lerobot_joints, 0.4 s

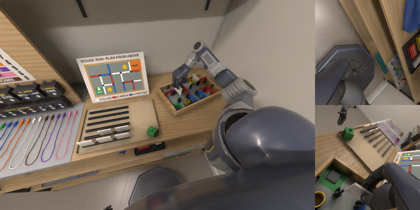R joints 54 77 -69 49 104 -103 -96, 511 -376 996, 0 0 -100, -5 100 0, 4, tips 15 38 124, 24 56 125, 7 57 125, -10 40 64, -21 39 58. L joints 1 -24 61 66 53 -98 -2, 98 250 686, 6 -99 -14, -40 -15 90, 96, tips 15 12 123, 21 -106 124, 4 -106 125, -13 -107 122, -28 -104 102. Torso joints 613. Base. Head -25 52. Camera 100 -32 1467, 55 -26 -79, -42 -91 0
{"right_j1.pos": 54.3, "right_j2.pos": 77.3, "right_j3.pos": -69.0, "right_j4.pos": 48.7, "right_j5.pos": 103.5, "right_j6.pos": -102.8, "right_j7.pos": -95.7, "right_grip.pos": 4, "right_thumb_x.pos": 14.7, "right_thumb_y.pos": 37.6, "right_thumb_z.pos": 124.4, "right_index_x.pos": 23.8, "right_index_y.pos": 55.9, "right_index_z.pos": 125.4, "right_middle_x.pos": 6.9, "right_middle_y.pos": 56.5, "right_middle_z.pos": 125.1, "right_ring_x.pos": -9.8, "right_ring_y.pos": 40.2, "right_ring_z.pos": 63.7, "right_little_x.pos": -21.4, "right_little_y.pos": 39.3, "right_little_z.pos": 57.5, "left_j1.pos": 1.5, "left_j2.pos": -24.0, "left_j3.pos": 61.2, "left_j4.pos": 65.6, "left_j5.pos": 53.2, "left_j6.pos": -97.7, "left_j7.pos": -1.7, "left_grip.pos": 100, "left_thumb_x.pos": 15.0, "left_thumb_y.pos": 12.0, "left_thumb_z.pos": 123.1, "left_index_x.pos": 21.1, "left_index_y.pos": -105.7, "left_index_z.pos": 124.2, "left_middle_x.pos": 4.0, "left_middle_y.pos": -106.2, "left_middle_z.pos": 125.3, "left_ring_x.pos": -12.6, "left_ring_y.pos": -106.9, "left_ring_z.pos": 121.5, "left_little_x.pos": -28.2, "left_little_y.pos": -104.4, "left_little_z.pos": 102.2, "t1.pos": 613.2, "forward.pos": 0.0, "left.pos": 0.0, "turn_left.pos": 0.0, "pan.pos": -24.9, "tilt.pos": 52.3}

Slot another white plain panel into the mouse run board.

{"right_j1.pos": 56.4, "right_j2.pos": 75.6, "right_j3.pos": -68.3, "right_j4.pos": 51.6, "right_j5.pos": 103.2, "right_j6.pos": -100.6, "right_j7.pos": -95.0, "right_grip.pos": 0, "right_thumb_x.pos": 15.7, "right_thumb_y.pos": 40.4, "right_thumb_z.pos": 123.3, "right_index_x.pos": 23.2, "right_index_y.pos": 54.7, "right_index_z.pos": 125.6, "right_middle_x.pos": 6.7, "right_middle_y.pos": 55.4, "right_middle_z.pos": 124.6, "right_ring_x.pos": -9.8, "right_ring_y.pos": 40.3, "right_ring_z.pos": 63.5, "right_little_x.pos": -21.1, "right_little_y.pos": 39.3, "right_little_z.pos": 57.5, "left_j1.pos": 1.4, "left_j2.pos": -23.9, "left_j3.pos": 61.2, "left_j4.pos": 65.5, "left_j5.pos": 53.2, "left_j6.pos": -97.7, "left_j7.pos": -1.7, "left_grip.pos": 100, "left_thumb_x.pos": 15.0, "left_thumb_y.pos": 12.0, "left_thumb_z.pos": 123.1, "left_index_x.pos": 21.1, "left_index_y.pos": -105.7, "left_index_z.pos": 124.2, "left_middle_x.pos": 4.0, "left_middle_y.pos": -106.2, "left_middle_z.pos": 125.3, "left_ring_x.pos": -12.6, "left_ring_y.pos": -106.9, "left_ring_z.pos": 121.5, "left_little_x.pos": -28.2, "left_little_y.pos": -104.4, "left_little_z.pos": 102.2, "t1.pos": 613.2, "forward.pos": -0.1, "left.pos": 0.1, "turn_left.pos": 0.0, "pan.pos": -24.9, "tilt.pos": 52.3}
